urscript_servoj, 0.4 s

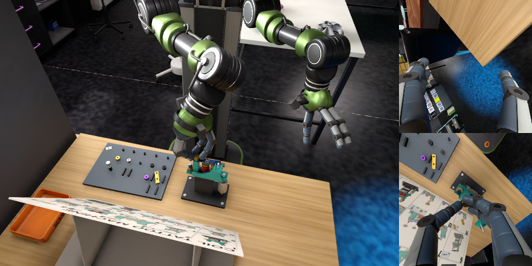R joints -39 26 72 -37 -96 -97, 542 75 1023, -5 4 -100, -65 76 6, 4, tips 0 -14 144, 12 3 144, -12 11 146. L joints 29 -16 118 0 -97 0, 413 404 1009, 61 33 -72, -63 -34 -69, 126, tips 0 75 145, 12 -74 147, -12 -74 147. Torso joints 816. Base. Camera 952 165 1533, -68 -13 -72, -20 98 1
servoj([-0.6746, 0.4556, 1.2625, -0.6406, -1.6751, -1.6885]) # right
rq_move(247) # right
set_thumb([0.000, -0.014, 0.144]) # right
set_index([0.012, 0.003, 0.144]) # right
set_middle([-0.012, 0.011, 0.146]) # right
servoj([0.5034, -0.2872, 2.0588, -0.0015, -1.6995, -0.0049]) # left
rq_move(0) # left
set_thumb([0.000, 0.075, 0.145]) # left
set_index([0.012, -0.074, 0.147]) # left
set_middle([-0.012, -0.074, 0.147]) # left
set_torso([0.816])
set_base([0.000, 0.000, 0.0000])

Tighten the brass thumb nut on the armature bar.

servoj([-0.6114, 0.3156, 1.4701, -0.2462, -1.1918, -2.7335]) # right
rq_move(242) # right
set_thumb([0.000, -0.017, 0.146]) # right
set_index([0.012, 0.004, 0.146]) # right
set_middle([-0.012, 0.009, 0.147]) # right
servoj([0.5035, -0.2858, 2.0570, -0.0015, -1.6994, -0.0048]) # left
set_base([0.000, 0.000, 0.0001])
